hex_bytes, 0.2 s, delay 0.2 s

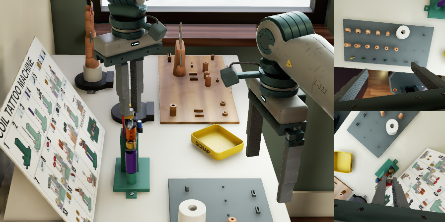R -68 574 999, 0 100 0, -82 1 -58, 17. L 188 590 803, 0 100 0, -26 0 97, 128. Base. Camera 767, 1 50 86, 100 -1 0

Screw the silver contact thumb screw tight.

8028027FE803804CA5EC5800800800800800800000800800800
